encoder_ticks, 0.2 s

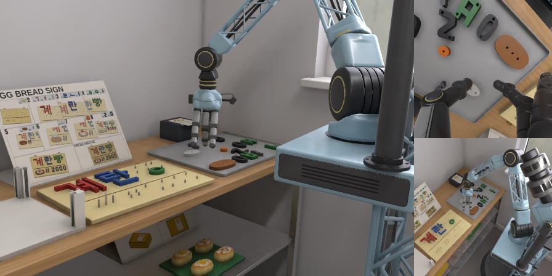R joints 48 40 43 114 -41 42 -100, 633 -153 83, 0 0 -100, -51 86 0, 45, tips 0 -35 176, 30 121 161, 0 33 178, -30 124 157. Torso joints 531. Camera -266 1140 490, 55 -80 -25, -82 -58 3
2599,2506,2537,3349,1577,2525,907,45,0,-35,176,30,121,161,0,33,178,-30,124,157,531

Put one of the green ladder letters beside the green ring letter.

2652,2516,2522,3318,1590,2534,915,45,0,-35,175,30,124,157,0,33,178,-30,125,158,531
